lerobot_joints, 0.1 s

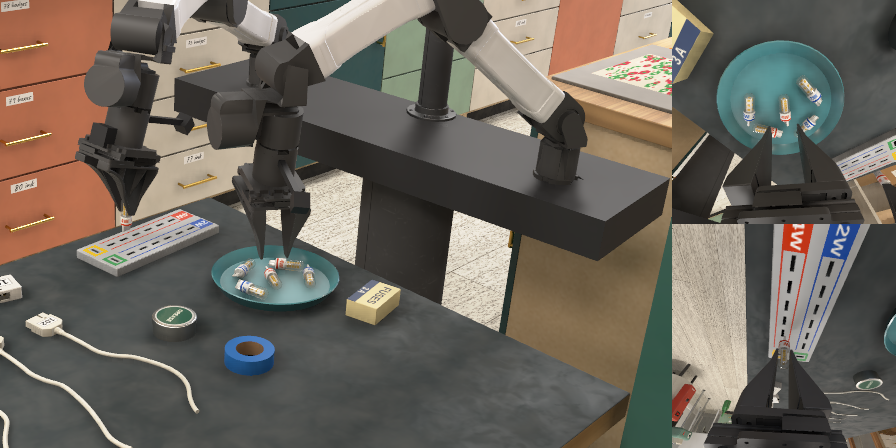R joints 21 66 36 61 97 18, 571 -110 67, 31 0 -95, -4 100 -2, 15. L joints 27 52 67 60 83 -95, 500 104 50, -3 -12 -99, 85 -52 3, 34. Camera 1528 945 697, -74 -53 -41, -61 79 8
{"right_j1.pos": 21.1, "right_j2.pos": 66.3, "right_j3.pos": 35.9, "right_j4.pos": 60.9, "right_j5.pos": 96.6, "right_j6.pos": 17.6, "right_grip.pos": 20, "left_j1.pos": 26.6, "left_j2.pos": 51.8, "left_j3.pos": 66.9, "left_j4.pos": 59.9, "left_j5.pos": 82.8, "left_j6.pos": -95.0, "left_grip.pos": 45}

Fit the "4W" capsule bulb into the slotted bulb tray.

{"right_j1.pos": 20.6, "right_j2.pos": 66.3, "right_j3.pos": 36.9, "right_j4.pos": 60.0, "right_j5.pos": 96.2, "right_j6.pos": 17.7, "right_grip.pos": 14, "left_j1.pos": 26.6, "left_j2.pos": 51.8, "left_j3.pos": 66.9, "left_j4.pos": 59.9, "left_j5.pos": 82.8, "left_j6.pos": -95.0, "left_grip.pos": 45}
